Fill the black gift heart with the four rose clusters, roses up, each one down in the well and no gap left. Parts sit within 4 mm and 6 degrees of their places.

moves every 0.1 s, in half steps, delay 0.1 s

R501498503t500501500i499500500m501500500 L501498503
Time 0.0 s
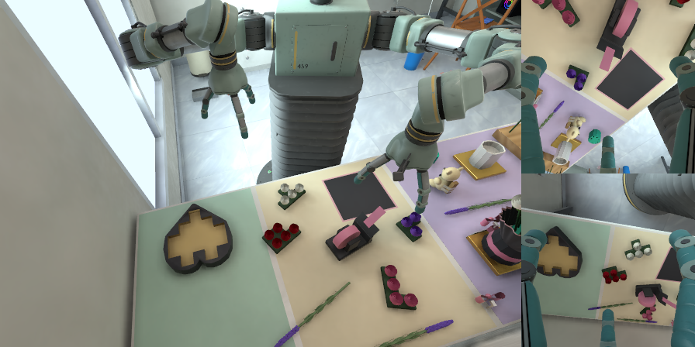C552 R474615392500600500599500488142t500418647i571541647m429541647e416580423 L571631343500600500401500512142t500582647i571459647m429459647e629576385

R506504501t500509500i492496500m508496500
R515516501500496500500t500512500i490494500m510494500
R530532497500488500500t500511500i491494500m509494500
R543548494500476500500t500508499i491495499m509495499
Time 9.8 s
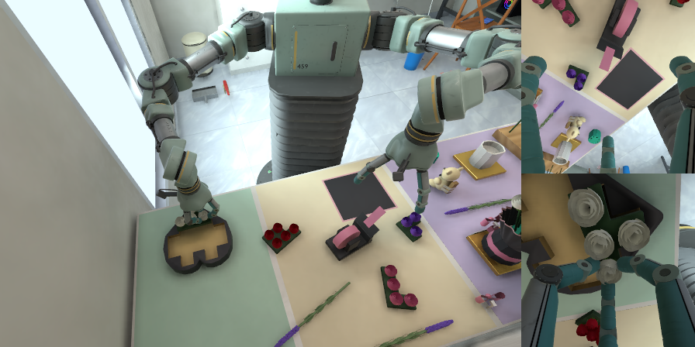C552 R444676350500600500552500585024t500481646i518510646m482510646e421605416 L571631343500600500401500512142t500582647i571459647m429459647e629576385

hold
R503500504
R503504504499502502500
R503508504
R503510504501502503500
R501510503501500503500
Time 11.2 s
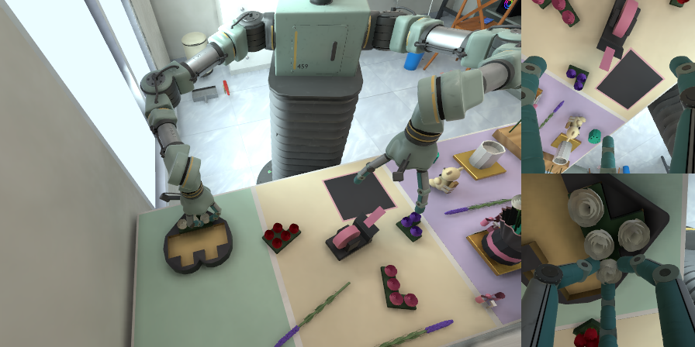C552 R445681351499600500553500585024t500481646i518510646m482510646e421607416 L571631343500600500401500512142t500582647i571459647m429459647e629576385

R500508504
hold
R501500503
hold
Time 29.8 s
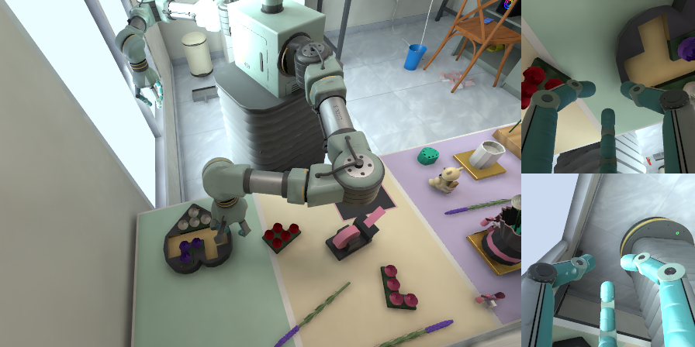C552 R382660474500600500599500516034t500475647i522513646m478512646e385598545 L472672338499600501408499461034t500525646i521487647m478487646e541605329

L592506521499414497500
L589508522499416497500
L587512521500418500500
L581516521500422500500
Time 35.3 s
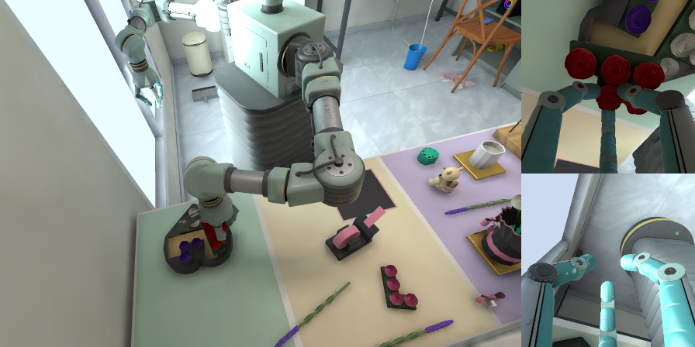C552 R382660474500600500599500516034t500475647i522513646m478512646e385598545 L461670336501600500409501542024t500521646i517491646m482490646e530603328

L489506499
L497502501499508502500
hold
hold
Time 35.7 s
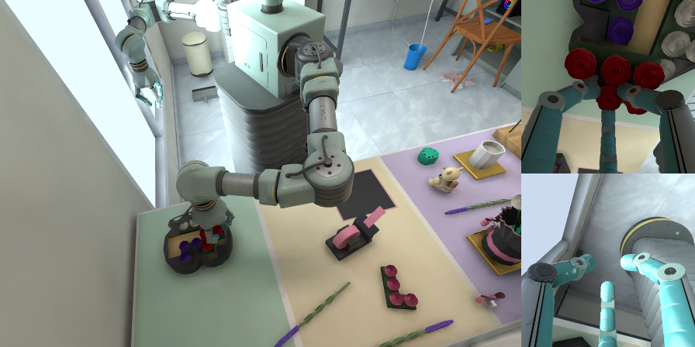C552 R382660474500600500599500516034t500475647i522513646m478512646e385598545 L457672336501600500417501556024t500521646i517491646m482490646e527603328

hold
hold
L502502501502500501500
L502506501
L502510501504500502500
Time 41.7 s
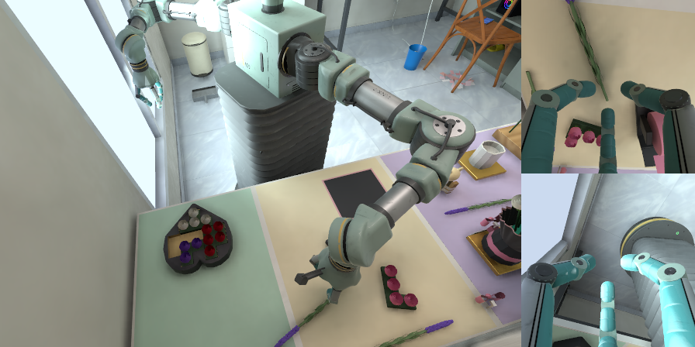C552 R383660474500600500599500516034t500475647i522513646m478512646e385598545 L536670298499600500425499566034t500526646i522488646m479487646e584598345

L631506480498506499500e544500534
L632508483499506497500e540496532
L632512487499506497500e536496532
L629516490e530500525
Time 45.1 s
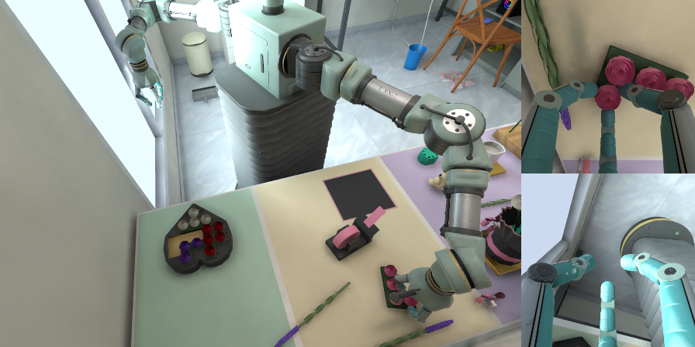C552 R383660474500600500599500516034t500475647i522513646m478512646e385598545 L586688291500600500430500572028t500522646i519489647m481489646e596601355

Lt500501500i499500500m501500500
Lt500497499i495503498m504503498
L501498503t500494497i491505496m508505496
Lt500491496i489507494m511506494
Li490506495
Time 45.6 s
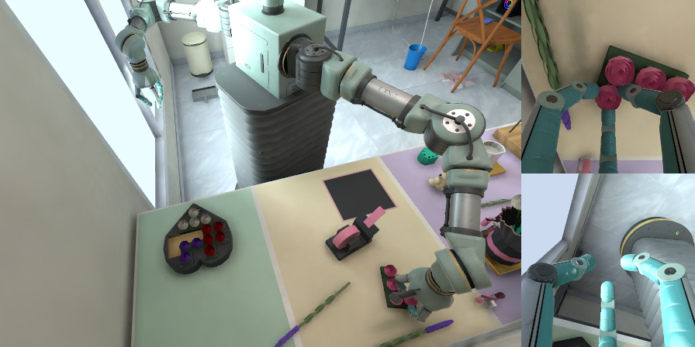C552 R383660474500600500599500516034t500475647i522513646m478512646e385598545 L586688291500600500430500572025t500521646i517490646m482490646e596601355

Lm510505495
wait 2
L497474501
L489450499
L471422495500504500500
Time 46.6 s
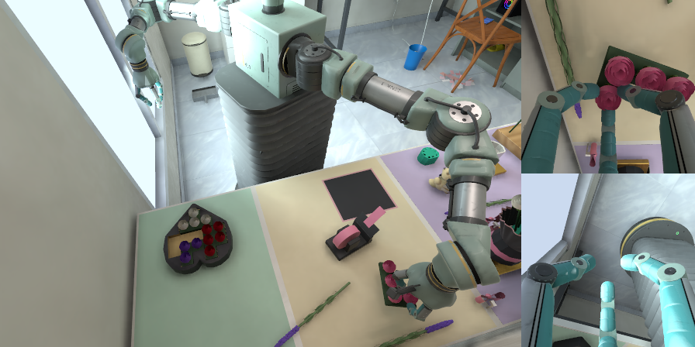C552 R383660474500600500599500516034t500475647i522513646m478512646e385597545 L578673289500600500434500575024t500521646i517490646m483490646e596598355

L388434474501524498500
L382442478500526500500
L379448480500526500500
L377454484500526500500
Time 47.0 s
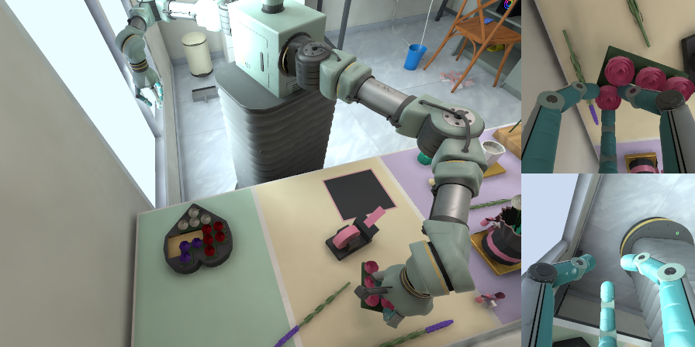C552 R382660474500600500599500516034t500475647i522513646m478512646e385597545 L558661283500600500445500584024t500521646i517490646m483490646e587597348

L375460489500526500500
L374466496500526500500
L371470501500526500500
L370474507500526500500
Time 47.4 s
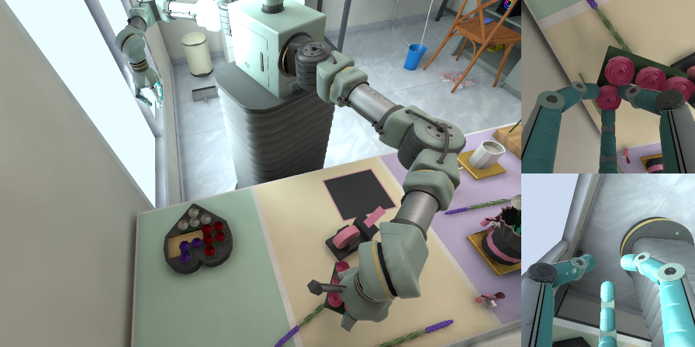C552 R382660474500600500599500516034t500475647i522513646m478512646e385597545 L536654281500600500460500591024t500521646i517490646m483490646e575598339

L371478512499526502500
L371482516499524502500
L370486523499524502500
L371490530500526500500
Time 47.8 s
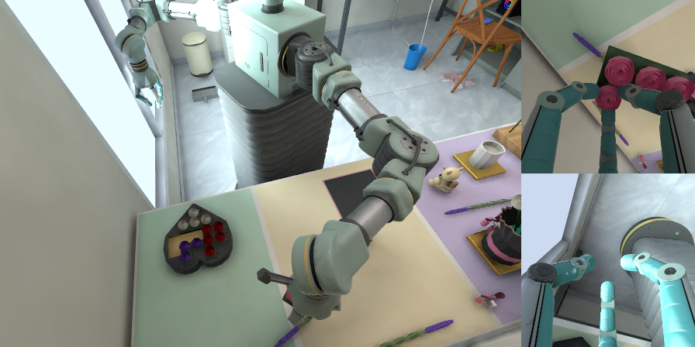C552 R382660474500600500599500516034t500475647i522513646m478512646e385597545 L512650282500600500475500597024t500521646i517490646m483490646e561599333

L373492535500526500500
Re497500496 L375496540500526500500e411492482
L378498544500526500500
L379502551499526502500
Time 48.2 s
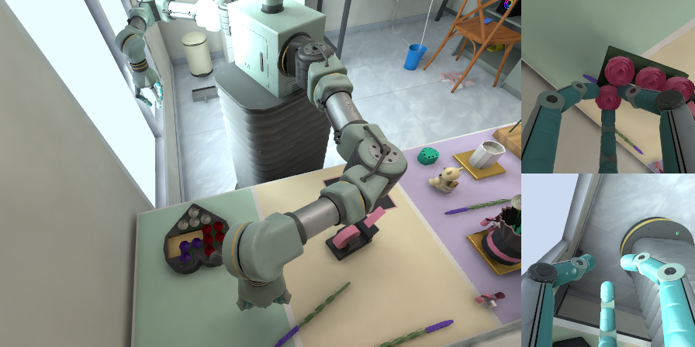C552 R382660474500600500599500516034t500475647i522513646m478512646e385597545 L489650287500600500490500600024t500521646i517490646m483490646e546599329

L380508556499526502500
L383512560499526502500
L386514563500526500500
L389518567500524500500
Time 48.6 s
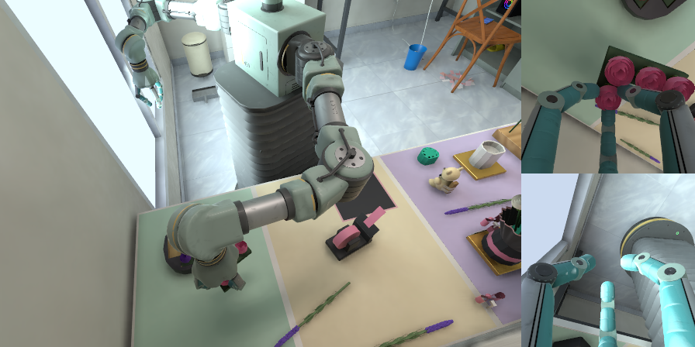C552 R382660474500600500599500516034t500475647i522513646m478512646e385597545 L467651297500600500507500600024t500521646i517490646m483490646e531599328

L392522570502524501500
L394528574502526501500
L398532576500526500500
L402540576499526502500i491507495
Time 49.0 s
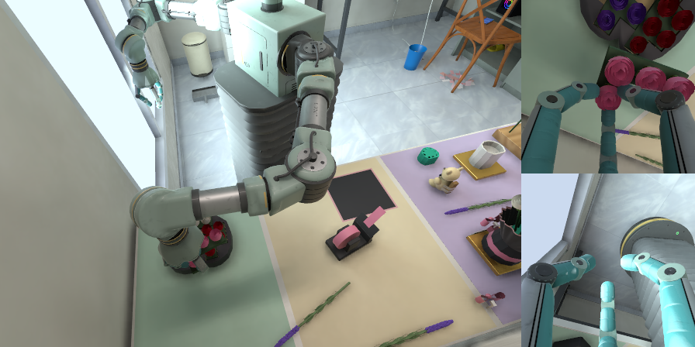C552 R382660474500600500599500516034t500475647i522513646m478512646e385597545 L447656309500600500522500598024t500521646i517490646m483490646e515601329

L408548574499526502500e412538527
L420554566499524502500
L432556554500520500500
L452548537500516500500
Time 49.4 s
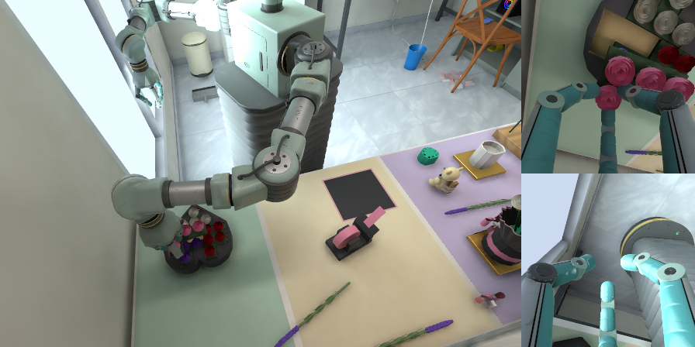C552 R382660474500600500599500516034t500475647i522513646m478512646e385598545 L430664322500600500538500593024t500521646i517491646m483490646e500606334

L468538520500512500500
L487524509
hold
L502500501
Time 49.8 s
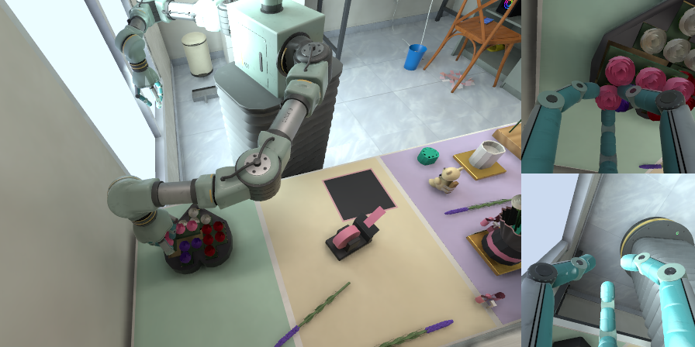C552 R382660474500600500599500516034t500475647i522513646m478512646e385598545 L423672327500600500545500589024t500521646i517491646m483490646e493610337

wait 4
L504496500i490506495m509505496
hold
hold
hold
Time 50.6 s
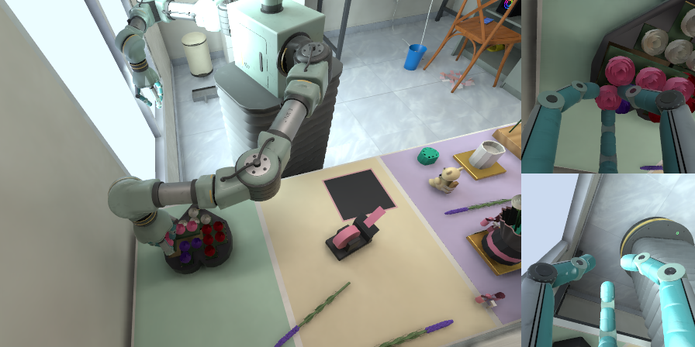C552 R382660474500600500599500516034t500475647i522513646m478512646e385598545 L423672327500600500545500589024t500521646i517490646m483490646e493611337

L503498499
L503502499502500501500
L503508499504498502500
L502510501
L502510501
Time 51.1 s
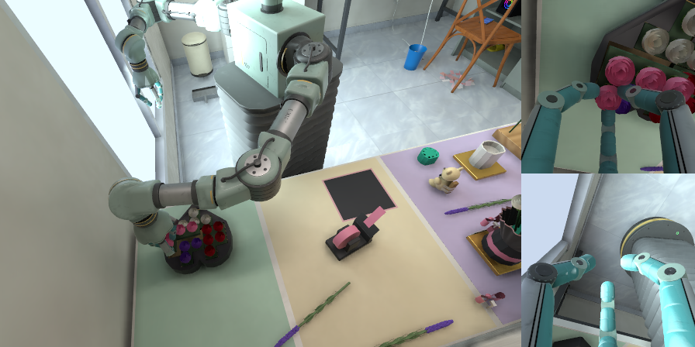C552 R382660474500600500599500516034t500475647i522513646m478512646e385598545 L423673327500600501545500589024t500521646i517490646m483490646e493611337

L502510501
L502510501
L504510502
L504510502
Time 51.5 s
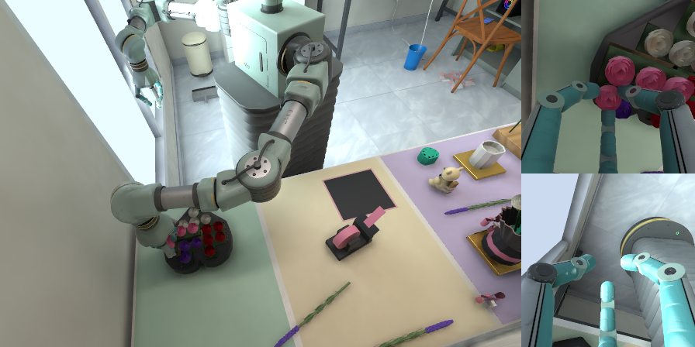C552 R382660474500600500599500516034t500475647i522513646m478512646e385598545 L423676326500600501544499590024t500521646i517490646m483490646e493613338

L504510502
L502510501
L502510501
L502512501
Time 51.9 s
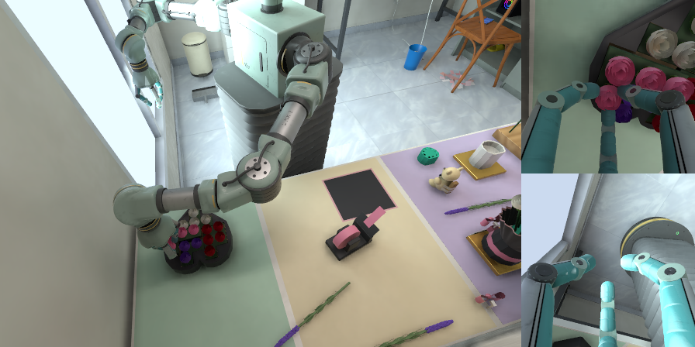C552 R382660474500600500599500516034t500475647i522513646m478512646e385598545 L423678327500600501544499590024t500521646i517490646m483490646e493614338

L502510501
L502510501
L502510501
L504512502
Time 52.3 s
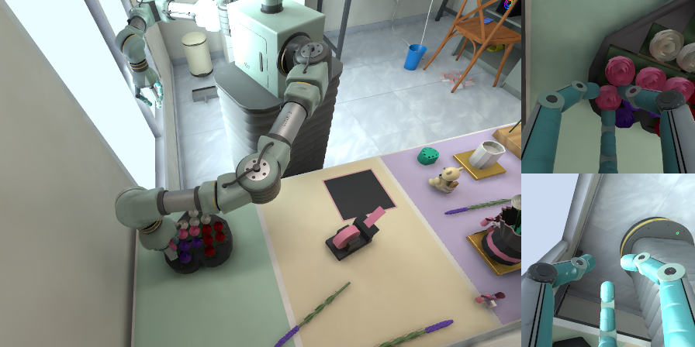C552 R382660474500600500599500516034t500475647i522513646m478512646e385598545 L423680326500600501544499590024t500521646i517490646m483490646e493615338

L504510502m508506496
L502510501
hold
hold
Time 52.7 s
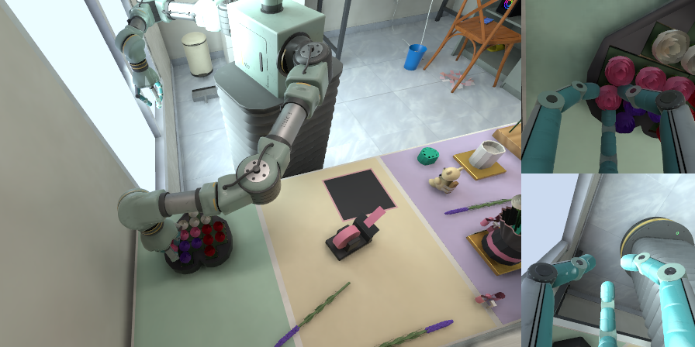C552 R382660474500600500599500516034t500475647i522513646m478512646e385598545 L423683326500600501544499590024t500521646i517490646m483491646e493617338

hold
Lt500494498i493505497m507504498
Lt500498499i498502499m502501499
Lt500501500i501500500m499500500
Lt500502500i502499500m498499500
Lt500502500i502499500m498499500
hold
L504498502
Li502499500m499499500
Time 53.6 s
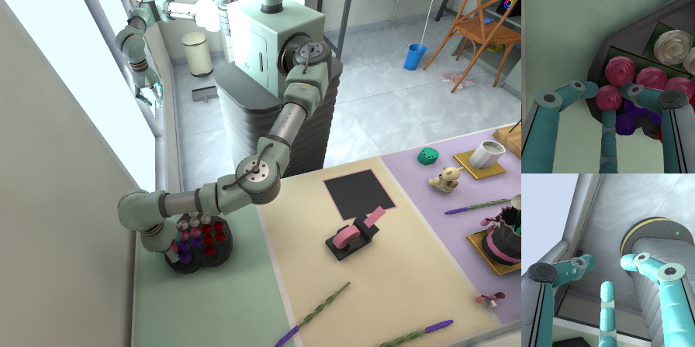C552 R382660474500600500599500516034t500475647i522513646m478512646e385598545 L423683327500600501544499590030t500524646i520489646m480489646e492617339

Lt500501500m499498500
Li502499500m499498500
Li501499500m499499500
hold
L502494501
L502476501
L501452503
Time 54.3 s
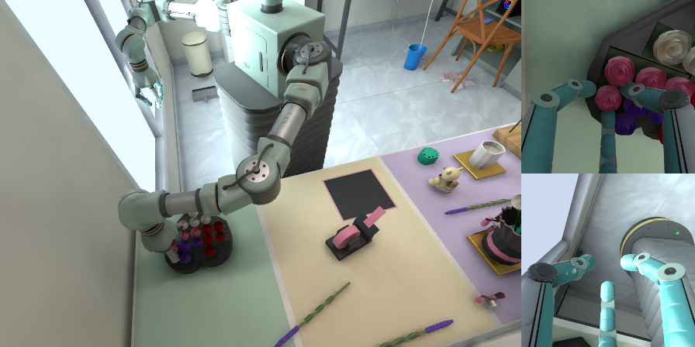C552 R382660474500600500599500516034t500475647i522513646m478512646e385598545 L423683327500600501544499590033t500525646i522488646m479488646e493617339

L498422514500496500500
L494404532500492500500e493456497
L483400559500488500500e481456502
L476412579500486500500e469464510
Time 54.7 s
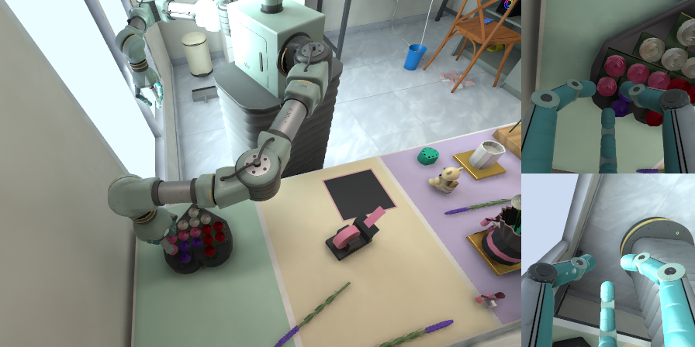C552 R382660474500600500599500516034t500475647i522513646m478512646e385598545 L422670330499600501542499591034t500525646i522488646m479488646e493611337

L468430600500486500500e461474517
L466448610500486500500
L464468618500484500500
L464482618498484499500
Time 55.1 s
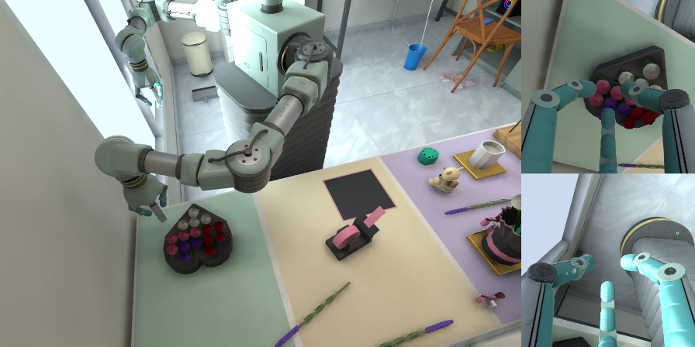C552 R382660474500600500599500516034t500475647i522513646m478512646e385597545 L416658347499600501534499594034t500525646i522488646m479488646e488605339

L466496610498486499500
L470506596500488500500
L479514572500492500500e458526533
L486516549500494500500e473528525
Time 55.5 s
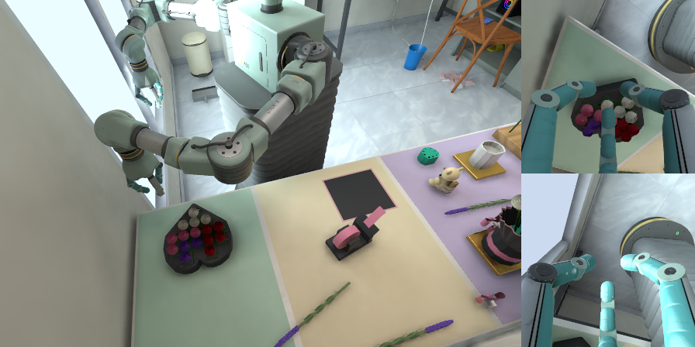C552 R382660475500600500599500516034t500475647i522513646m478512646e385598545 L409658367500600500525500597034t500525646i522488646m479488646e478605345

L495512524e484518515
hold
hold
L502498501502500501500
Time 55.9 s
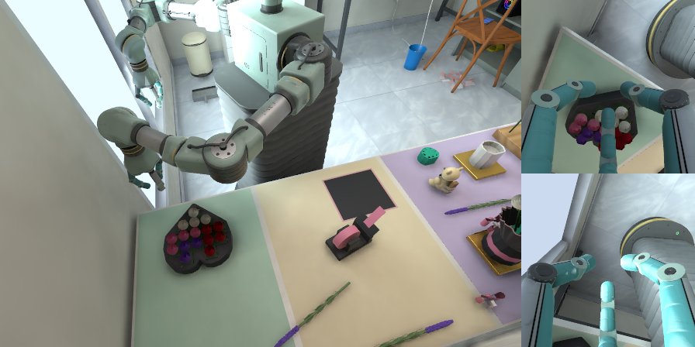C552 R382660475500600500599500516034t500475647i522513646m478512646e385598545 L408660371500600500523500597034t500525646i522488646m479488646e475609348

hold
L504498500
hold
hold
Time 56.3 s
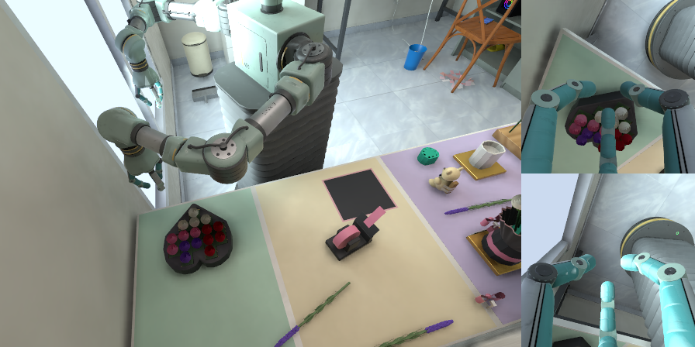C552 R382660475500600500599500516034t500475647i522513646m478512646e385598545 L408660371500600500523500597034t500525646i522488646m479488646e475609348

hold
hold
hold
hold
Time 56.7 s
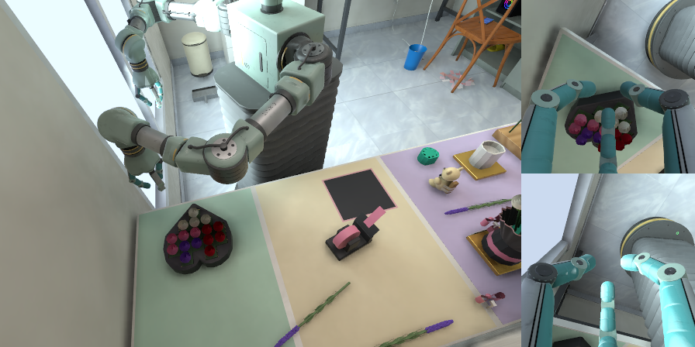C552 R382660475500600500599500516034t500475647i522513646m478512646e385598545 L408660371500600500523500597034t500525646i522488646m479488646e475609348

hold
hold
hold
hold
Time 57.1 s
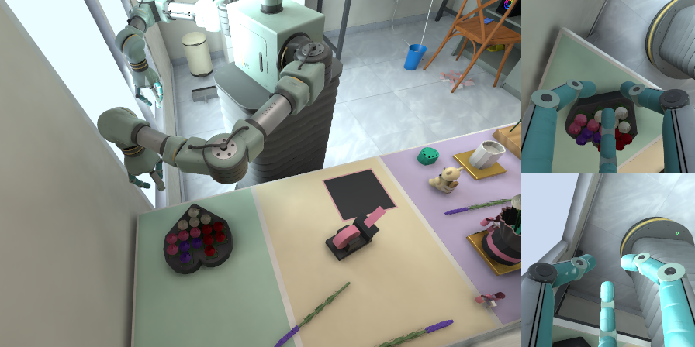C552 R382660475500600500599500516034t500475647i522513646m478512646e385598545 L408660371500600500523500597034t500525646i522488646m479488646e475609348

done
